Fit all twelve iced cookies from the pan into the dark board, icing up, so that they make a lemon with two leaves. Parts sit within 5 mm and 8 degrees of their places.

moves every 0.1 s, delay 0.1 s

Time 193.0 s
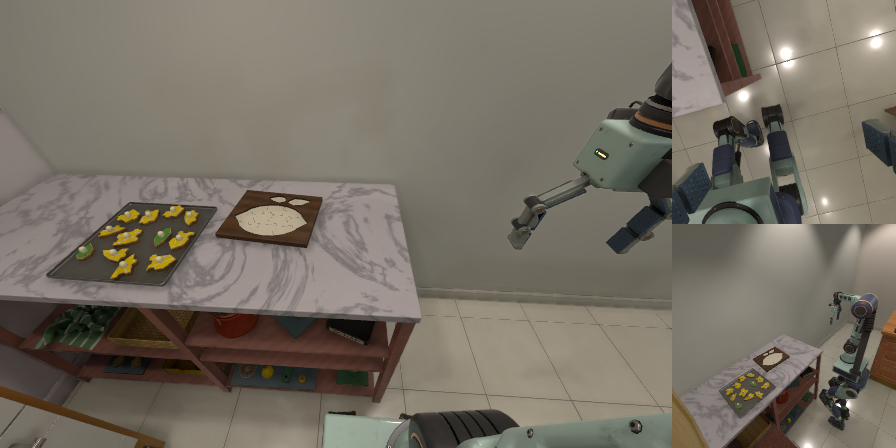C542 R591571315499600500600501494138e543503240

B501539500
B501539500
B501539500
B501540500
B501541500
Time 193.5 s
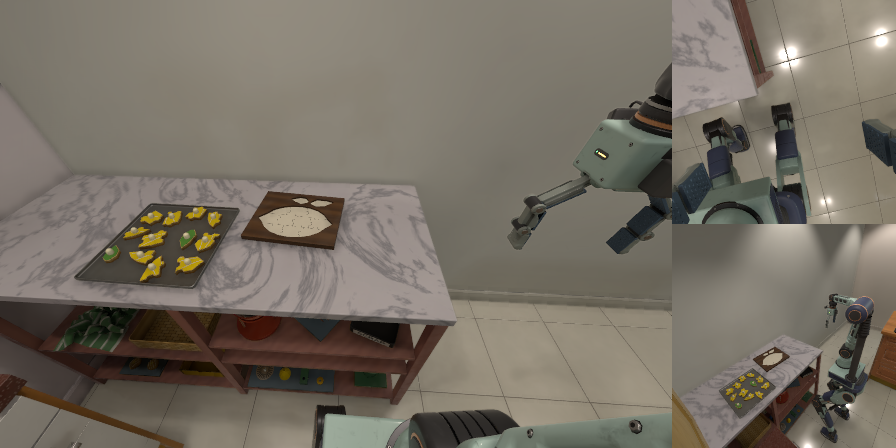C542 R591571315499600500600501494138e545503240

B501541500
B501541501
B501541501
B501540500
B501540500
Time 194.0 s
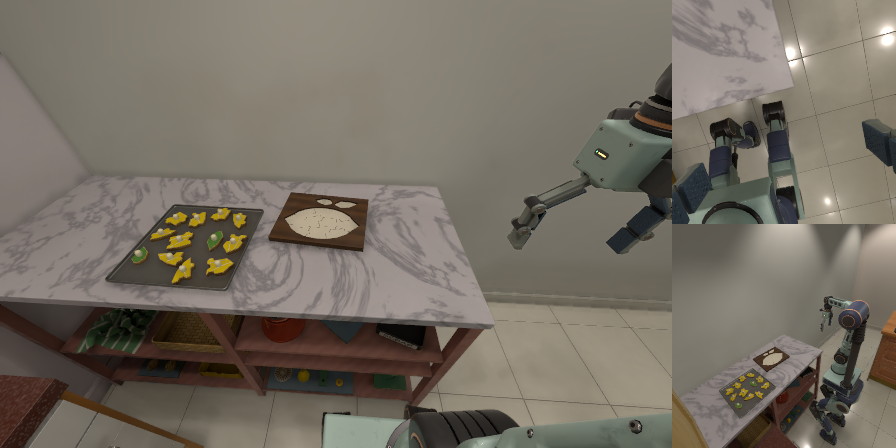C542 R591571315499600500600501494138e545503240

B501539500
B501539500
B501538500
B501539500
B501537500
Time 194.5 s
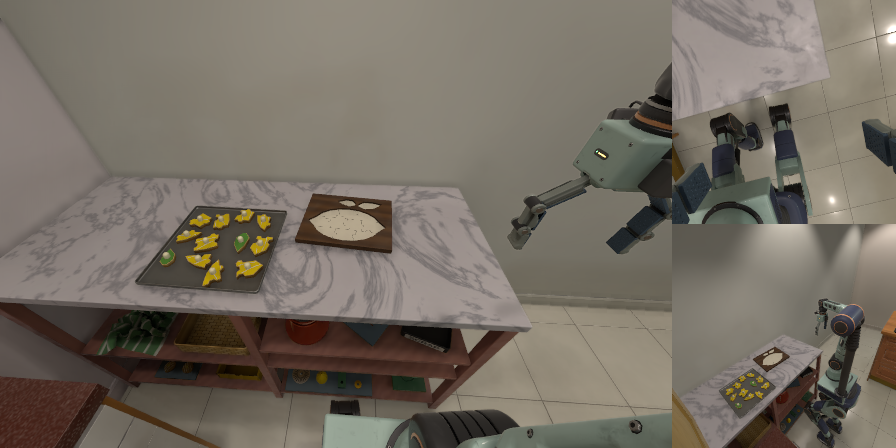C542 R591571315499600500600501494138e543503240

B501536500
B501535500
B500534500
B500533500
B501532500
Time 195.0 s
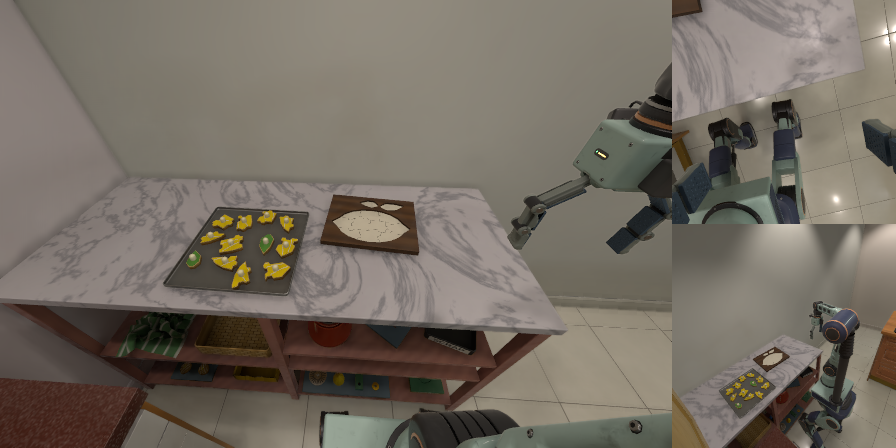C542 R591571315499600500600501494138e544503240

B501531500
B501530500
B501528500
B501527500
B500525500
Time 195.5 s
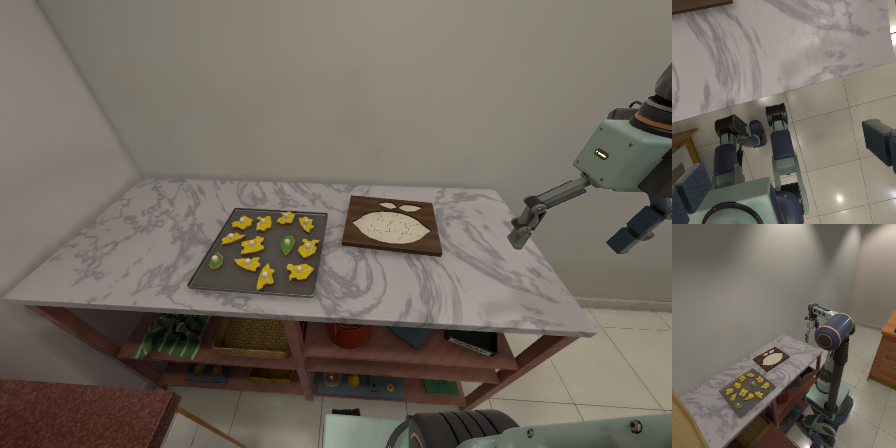C542 R591571315499600500600501494138e544503240

B500523500
B501521500
B501519500
B500518500
B500516500
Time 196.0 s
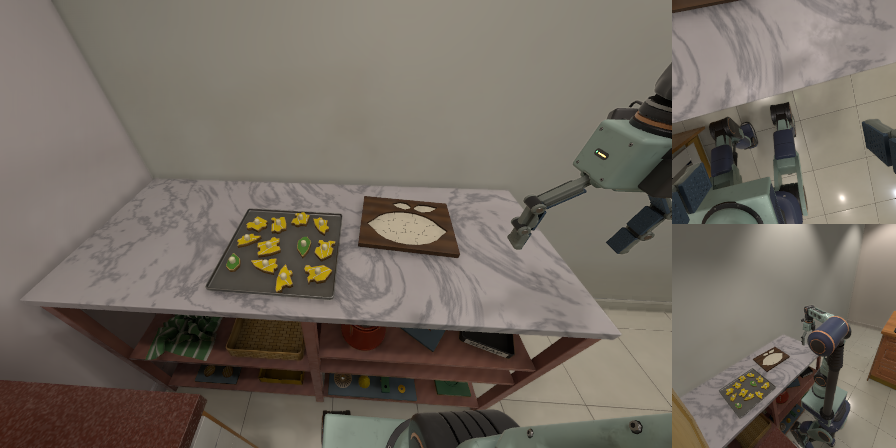C542 R591571315499600500600501494138e544503240

B500514500
B501512500
B500510500
B500508500
B500505500
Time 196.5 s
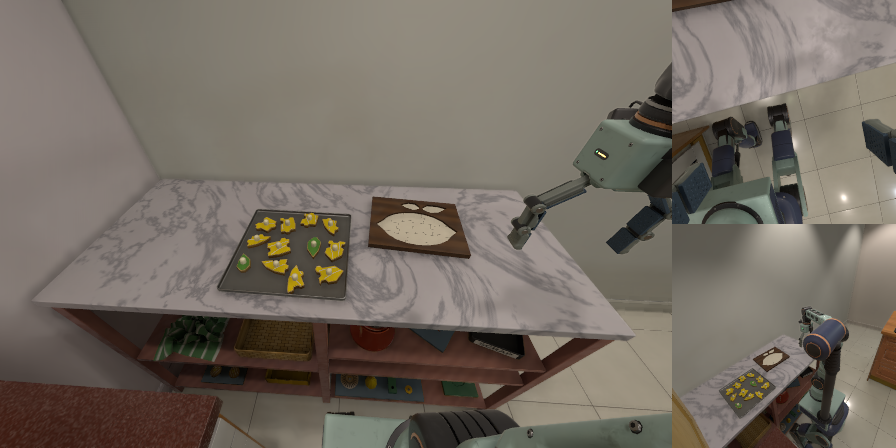C542 R591571315499600500600501494138e545503240

B500503500
hold
hold
hold
R498501501500500500485
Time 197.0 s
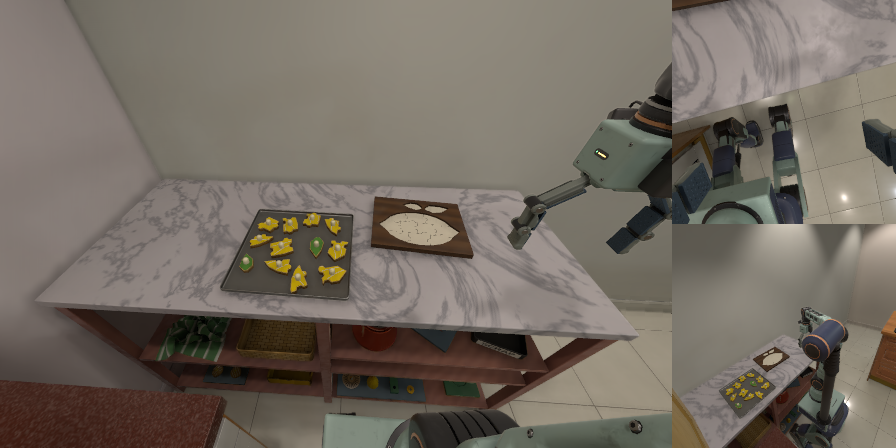C542 R591571315499600500600501494138e545503240

R494502502500500500470
R486506506
R477510510500500500460
R465515514
R456519517500500500471
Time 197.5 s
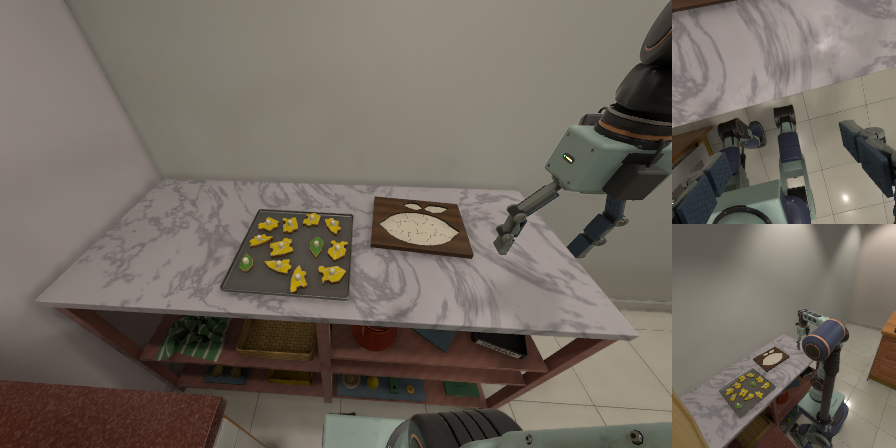C542 R583575318499600500600501494099e545503239

R450522520
R447522521501500500481
R447522521
R448522521501500501476
R448523522
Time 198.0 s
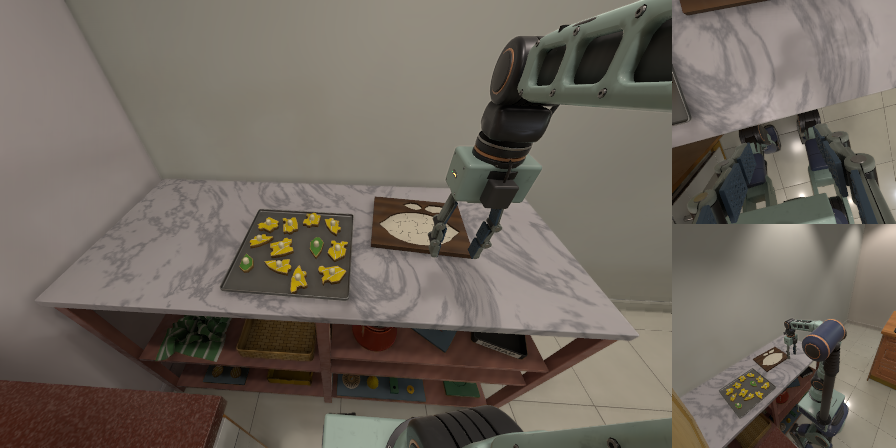C542 R556587328500600500600500494060e544503241

R447523522500500501476
R447522521
R448522521501499501500
R448522521
R447522522
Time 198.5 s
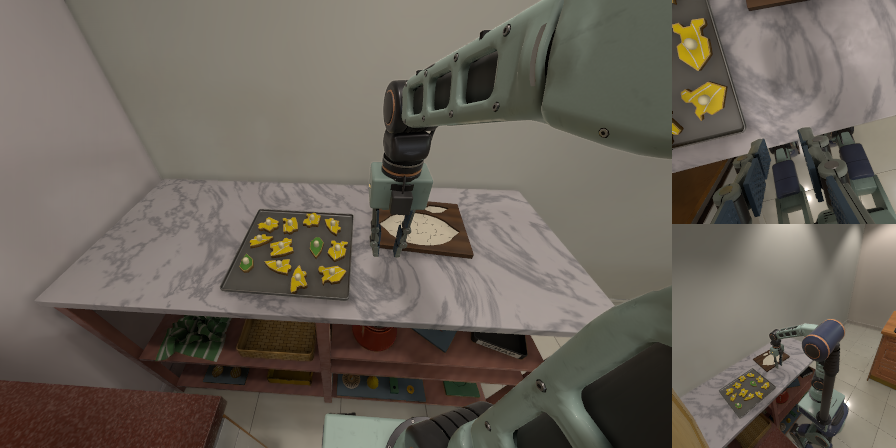C542 R524600340500600499600500495032e539502259

R447523523
R447523522
R447522522
R447522522
R447523522
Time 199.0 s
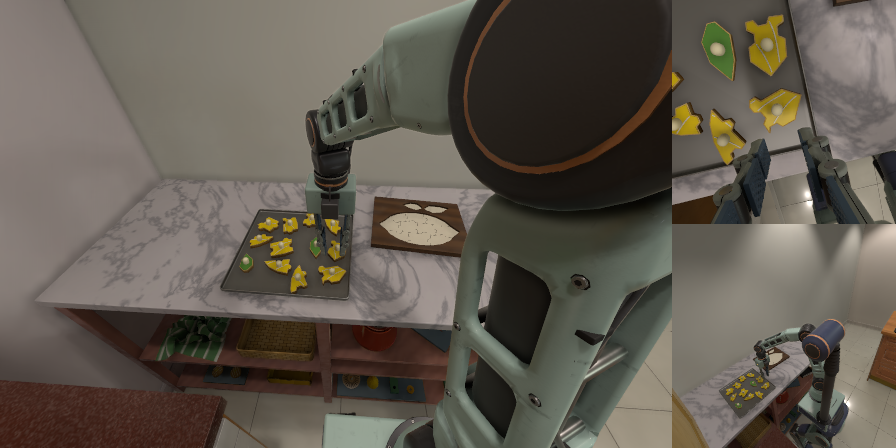C542 R495613351500600499600500495032e528506279

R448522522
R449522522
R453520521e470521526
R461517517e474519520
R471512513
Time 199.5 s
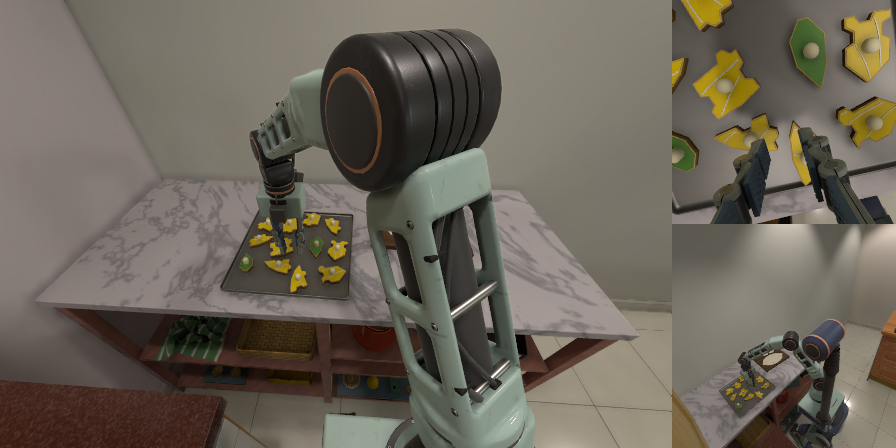C542 R471623360500600499600500495032e515515293

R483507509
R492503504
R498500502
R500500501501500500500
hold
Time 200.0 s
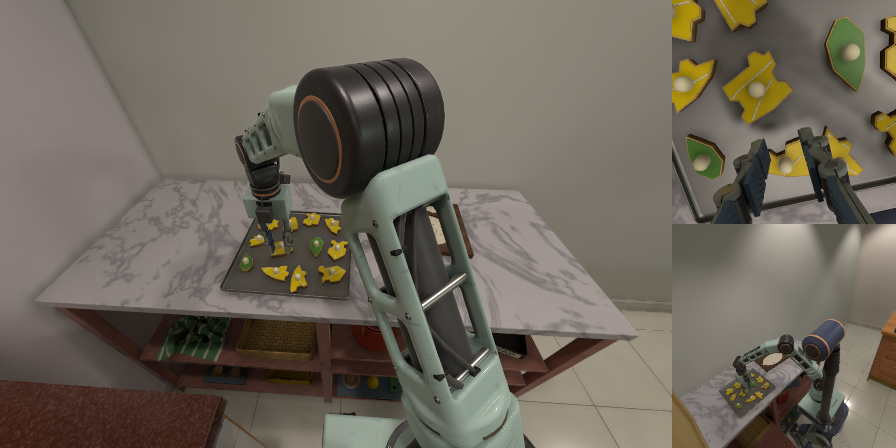C542 R464626363500600500600500495032e510520297

hold
R497502489
R494505478
R492508475
R493511480
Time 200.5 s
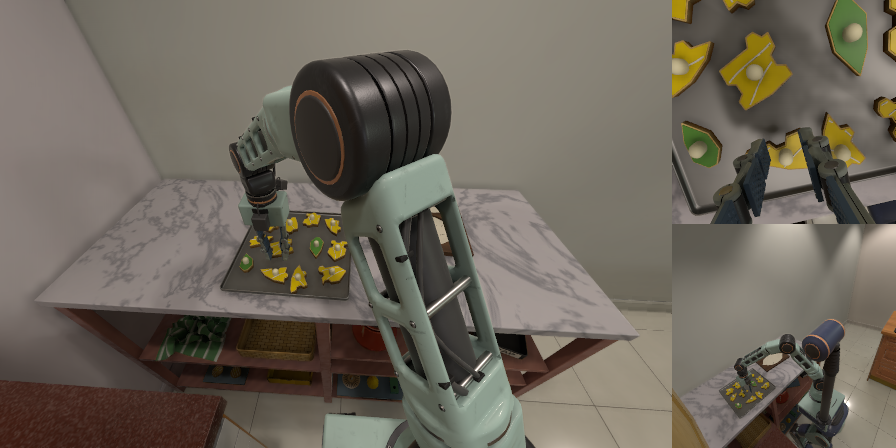C542 R462628356500600500600500495032e509518294

R496512488
R499511495
R500511500
R500509501
R500507500
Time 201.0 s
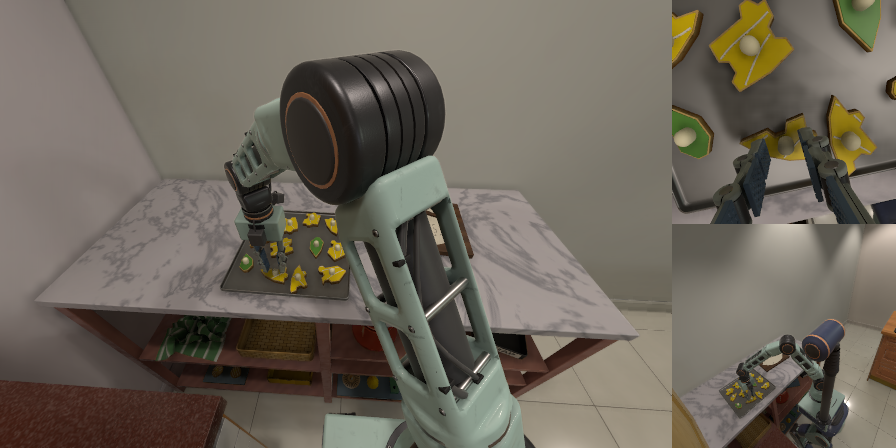C542 R461634353500600500600500495032e508518293

R500505500
R500503500
hold
hold
R500500500500500500483
hold
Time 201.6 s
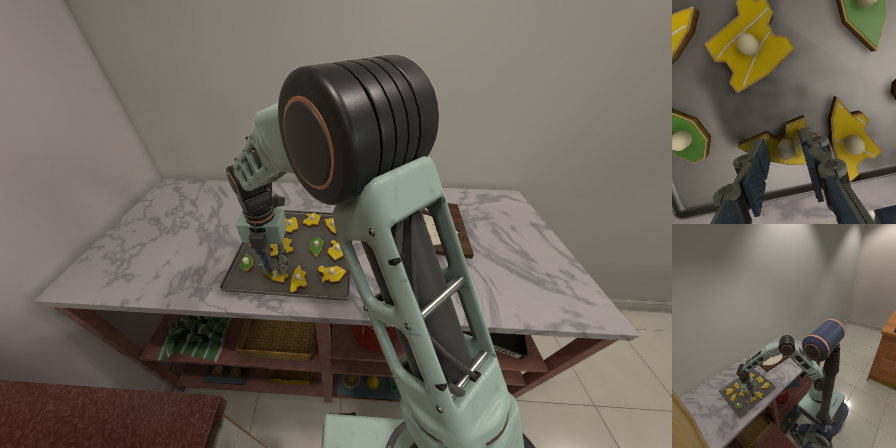C542 R461635353500600500600500494032e508519294

hold
hold
hold
hold
R500498500
R500496500
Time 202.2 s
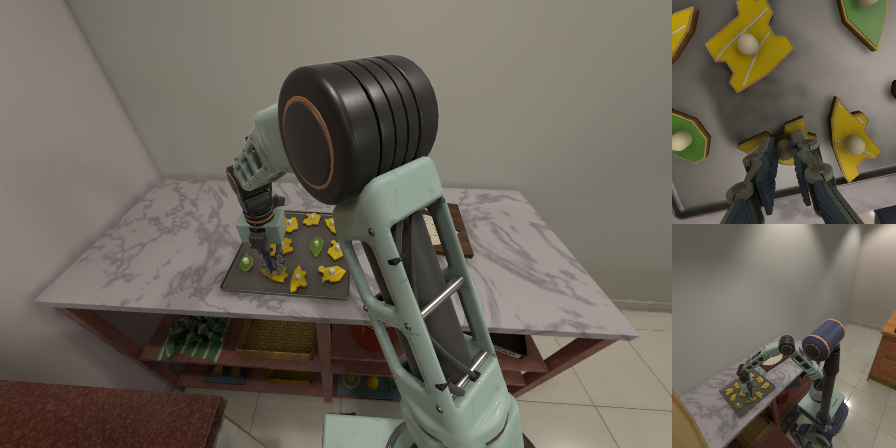C542 R461636353500600500600500494016e508519294

R500490500
R500484500
R502479501
R505476502
R513477505500501500500
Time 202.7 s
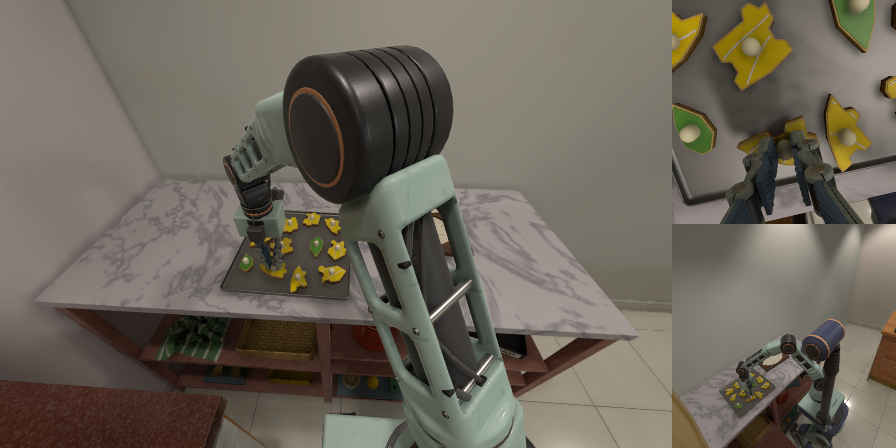C542 R461629353500600500600500495016e509517292

R522482509500502500500
R535489514500503500500
R546495518499504500500
R553498521499504500500
R555499523500504500500
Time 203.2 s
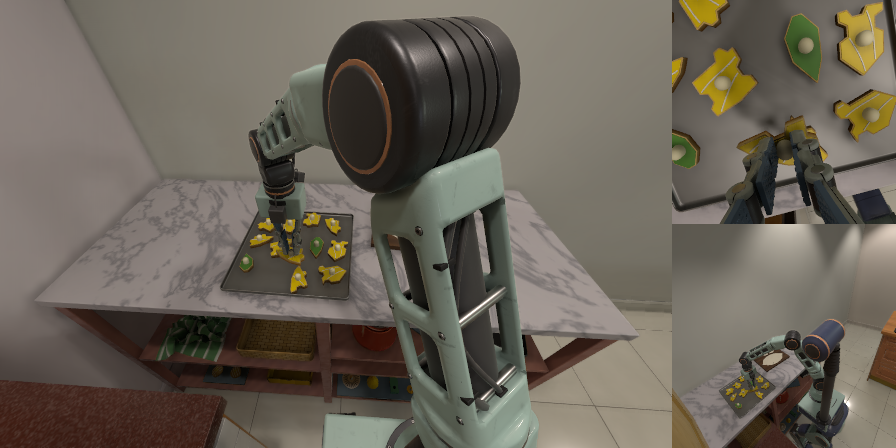C542 R476621359500600500600500490016e517513290

R556500522500504499500
R556500522500504499500
R557500522500505499500
R556500522500505499500
R556500522500504500500
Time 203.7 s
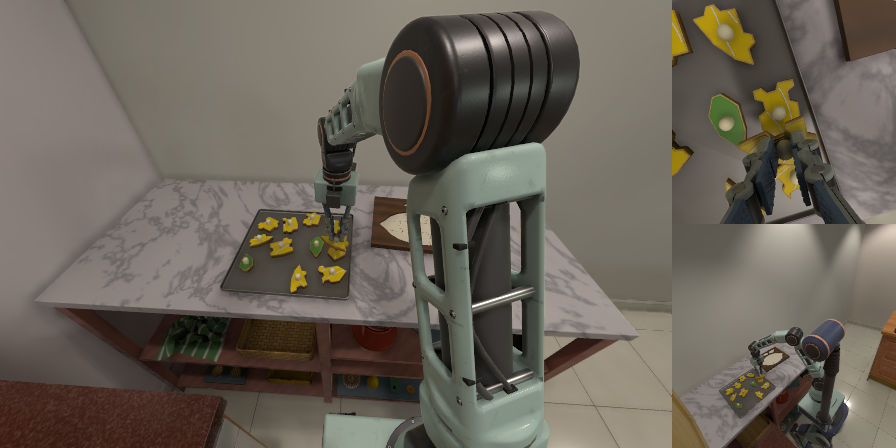C542 R509620373500600500598500481016e528514296

R555500522500504500500
R557500523501505499500
R555501522500504499500
R553502521500504499500
R549504519501504500500
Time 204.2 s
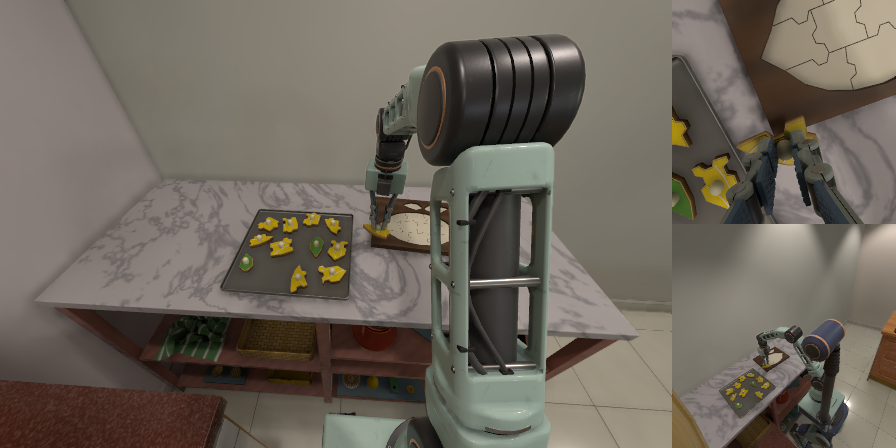C542 R539621385500600499597500474016e537519305

R539507515501503500500
R528509512500502499500
R515510507
R506509503
R502508500
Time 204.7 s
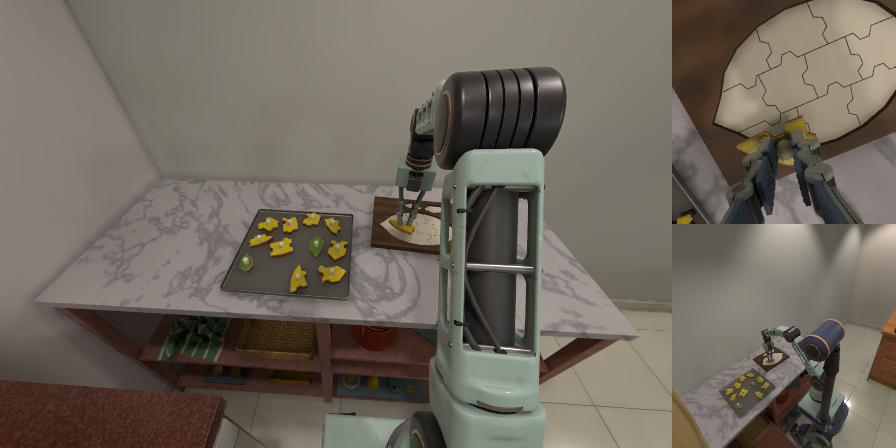C542 R555625392500600499595500470016e542524311

R500507500
R500505500
R500503500
R500502500
hold
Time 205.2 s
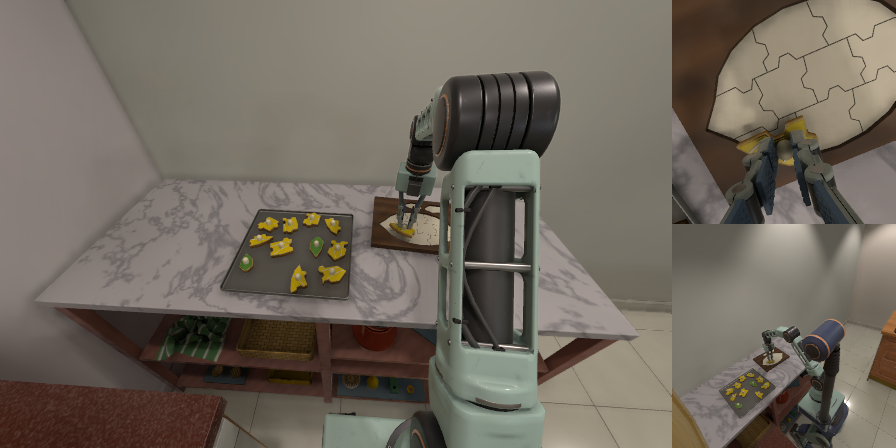C542 R556628392500600500595499470016e542524312

hold
R499500500
R499501500
R498502501
R497502501
R496502501
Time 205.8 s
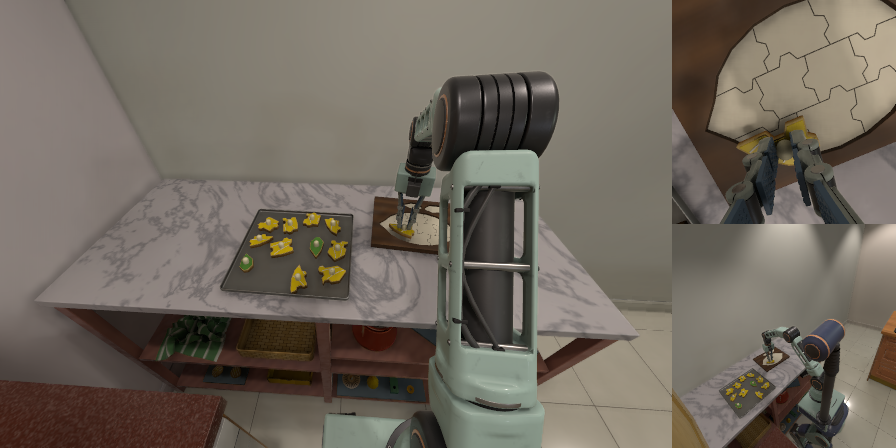C542 R555629392501600500595499470016e541525312

R496502500
R498502500500501500500
R499501500
hold
hold
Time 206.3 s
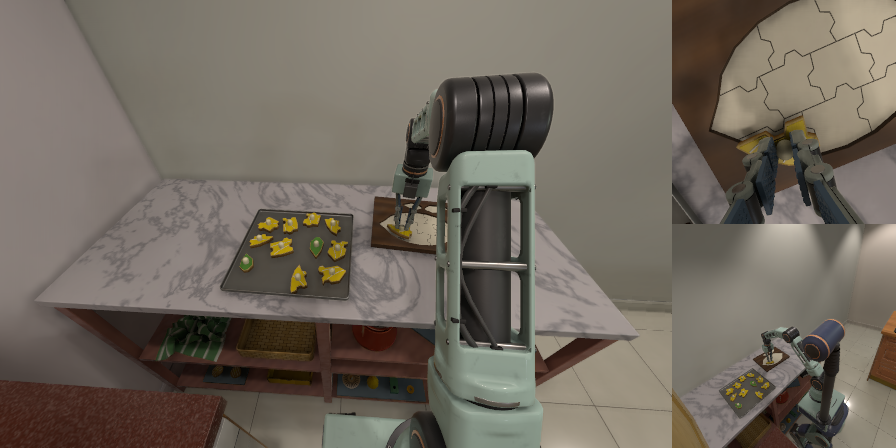C542 R554630392501600500595499469016e541525313

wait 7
R500502499
R500503499
R499504500
R499504500
R500504500
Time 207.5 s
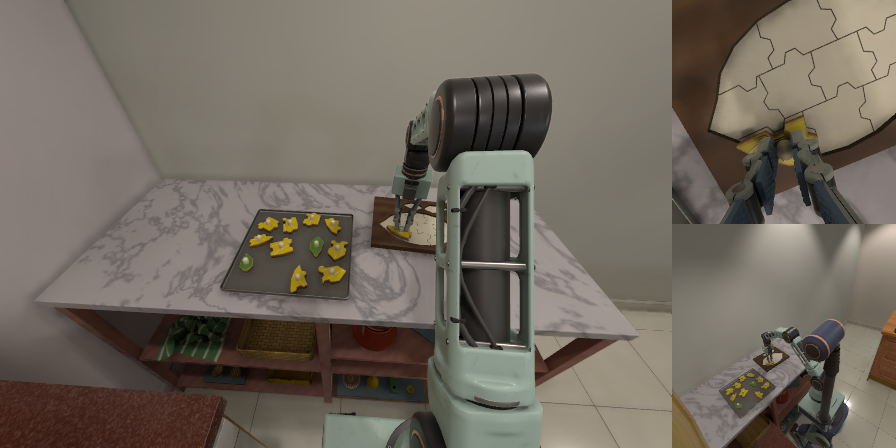C542 R554631392501600500595499469016e541525313

R500504500
R500504500
R500504500
R500503500
hold
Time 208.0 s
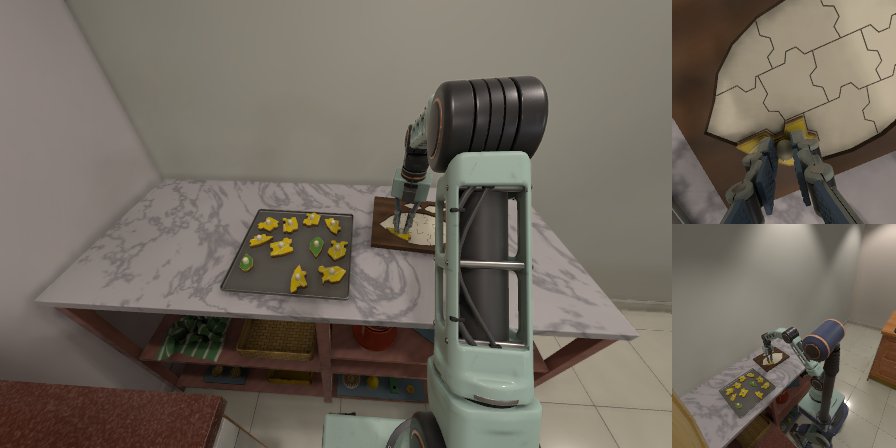C542 R554633392501600500595499469016e541526314

hold
R500500500500500500511
hold
hold
hold
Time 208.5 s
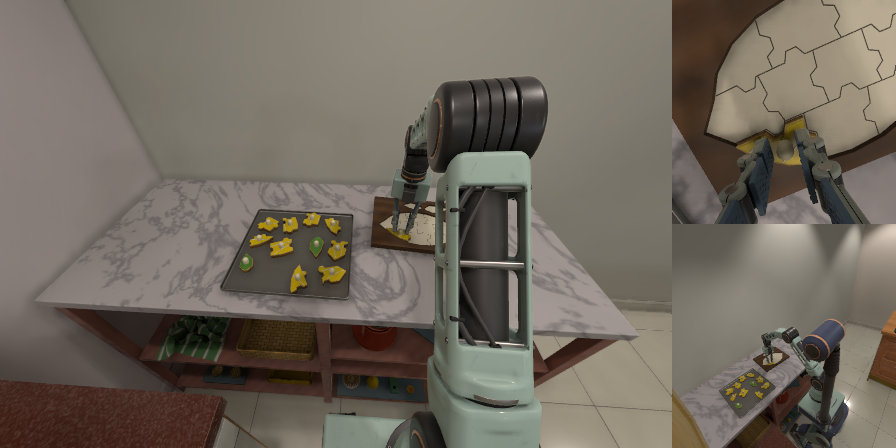C542 R554633392500600500595499469027e541526314

hold
R500499500
R500496500
R500490500
R498484500
R492480499501503500500
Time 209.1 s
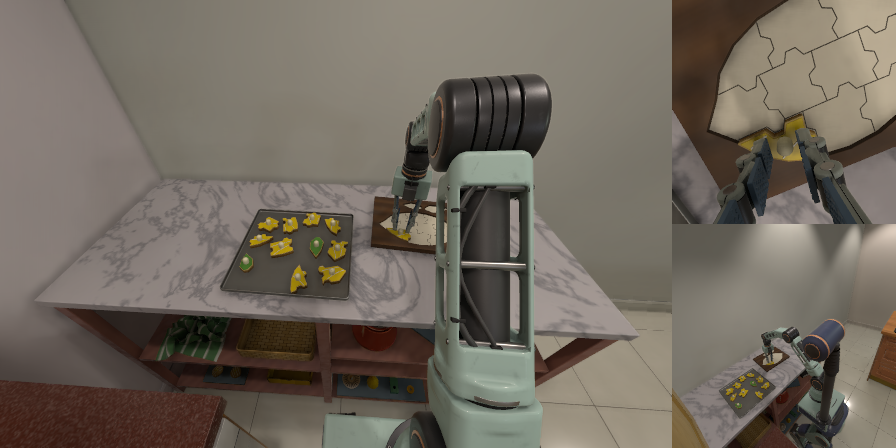C542 R554630392500600500595499469027e541525313

R484478497501507500505
R470481494502513499500
R457487492503520498500
R446493490504524498500
R439497489504527497500
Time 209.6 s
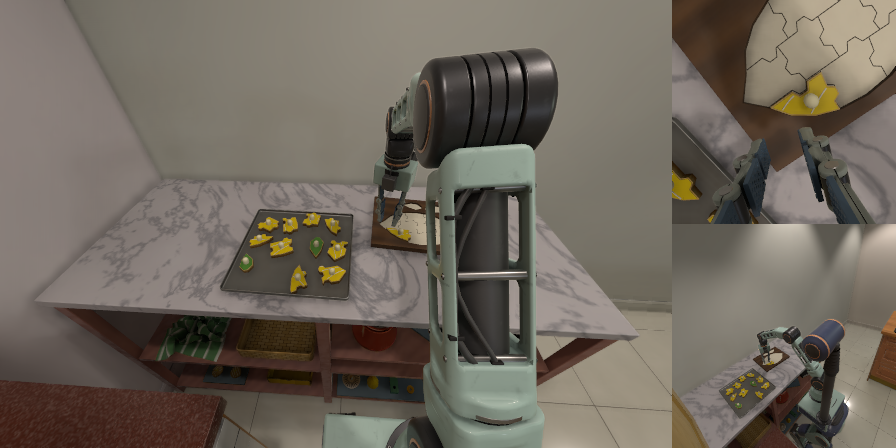C542 R538621389503600504585500447032e534519306

R436500489504529497500
R435501489504530497500
R438503489503528497500
R440507490502527497500
R451510492502522497500
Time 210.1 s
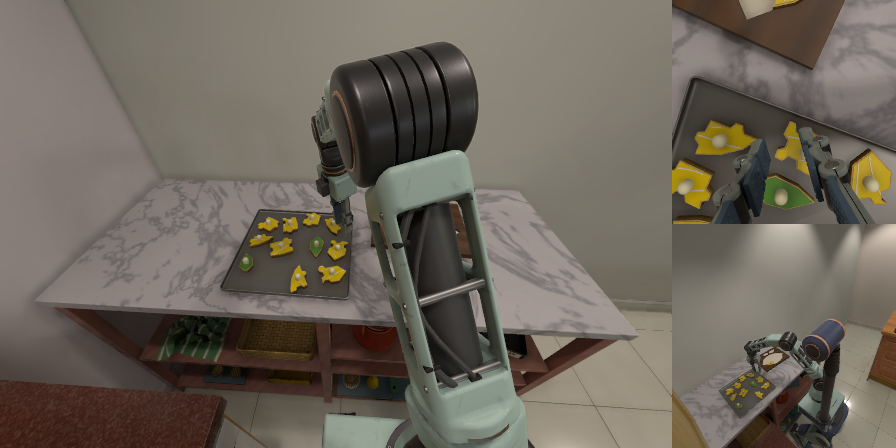C542 R501622382513599506542500409032e512520299

R464510494501517497500
R480507497501510499500
R490505499501505500500
R497502499
hold
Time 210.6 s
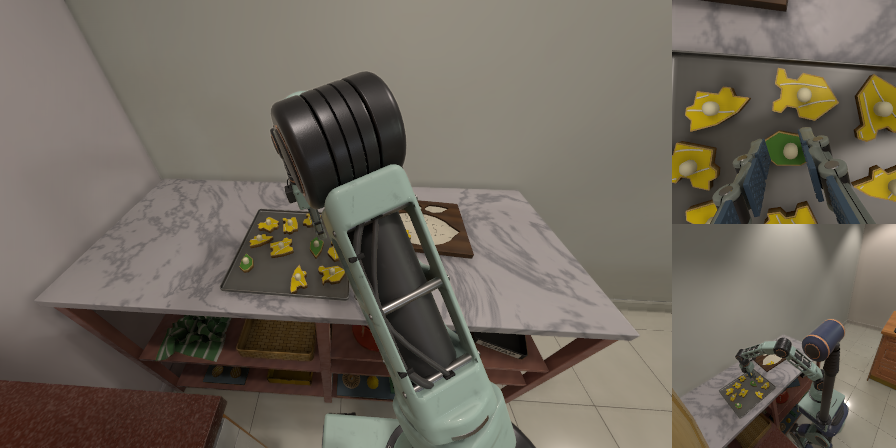C542 R490626380517598505525500403032e504524299

hold
R500500500
R499501500
R496505499
R493510498
R494515498
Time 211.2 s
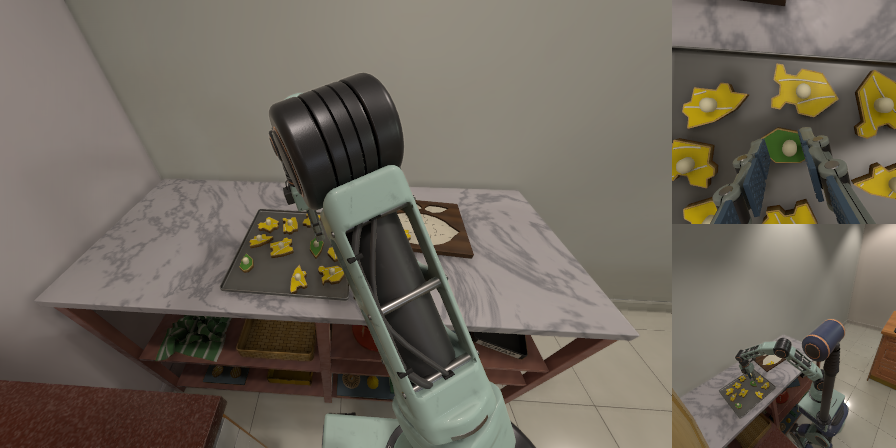C542 R489627380517598505526500403032e504524299

R497517499
R500516499
R500512500
R500507500
R500504500
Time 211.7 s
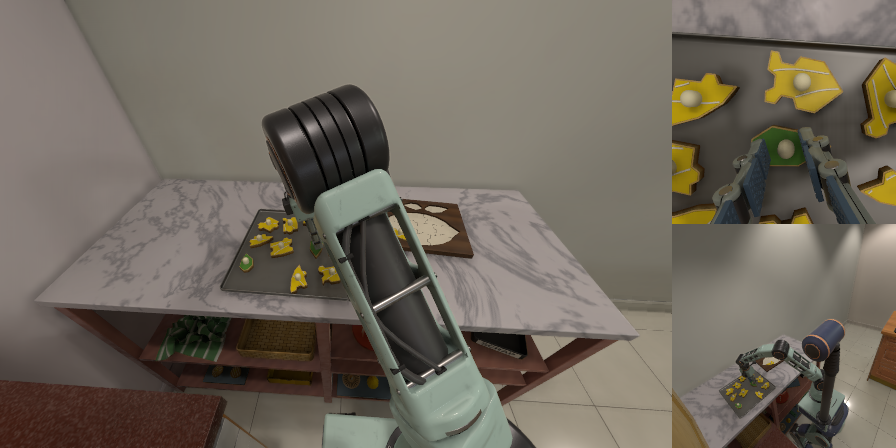C542 R488635379517598505526500403032e501527301

hold
hold
R500500500500500500481
hold
hold
hold
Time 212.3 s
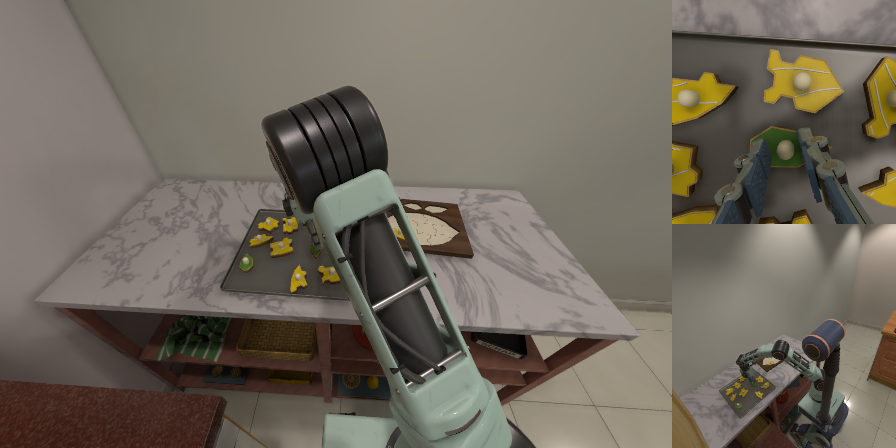C542 R487635379517598505526500403020e501527301

hold
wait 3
R500498500
R500496500
R500490500
R501484501
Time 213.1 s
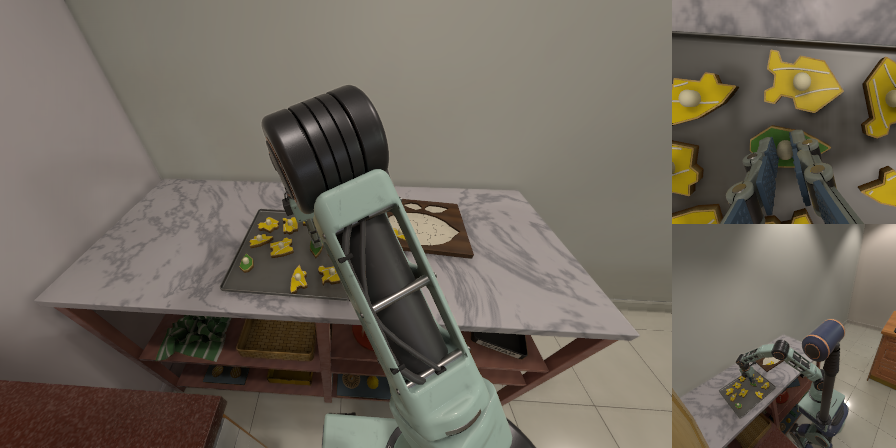C542 R487635379517598505526500403016e501526301

R505478502500498500500
R511476504499495500500
R523479509499490500500
R534484515500485500500
R546492519500480500500
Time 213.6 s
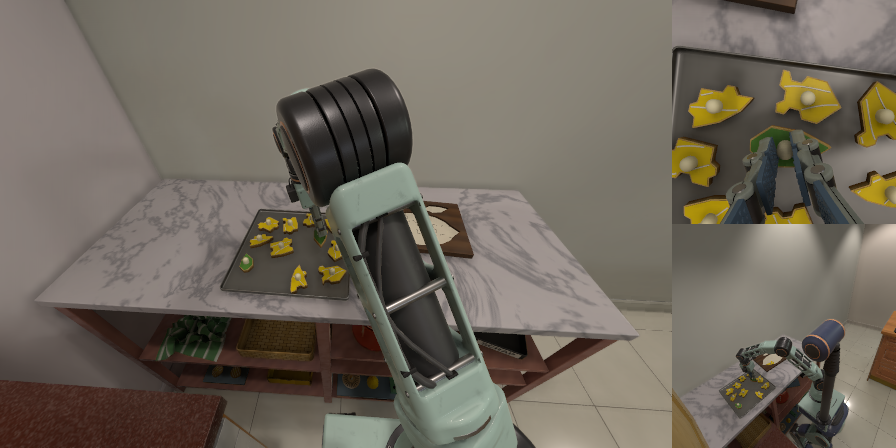C542 R495623382516599506536500407016e509522300

R553497522500476500500
R558499524500475499500
R558499524500474499500
R558500524500473500500
R559500525500473500500
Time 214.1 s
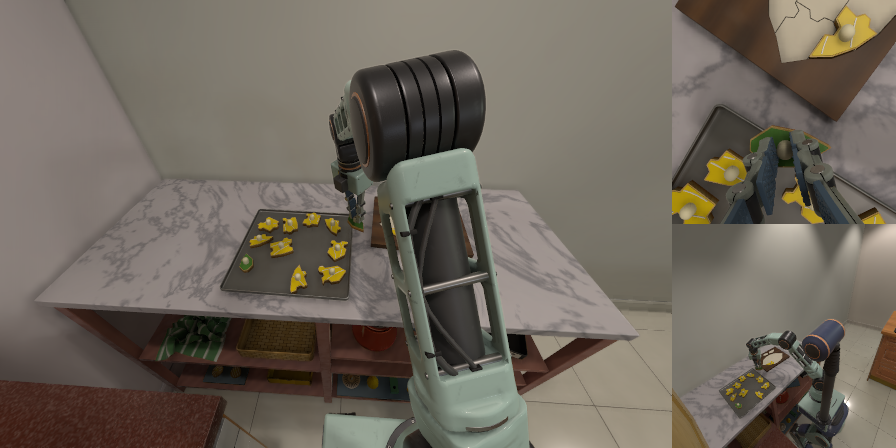C542 R521621394512598512570500429016e521520304

R559500525500474499500
R559500525500473499500
R560501525500473500500
R560500525500473500500
R559500525500473499500
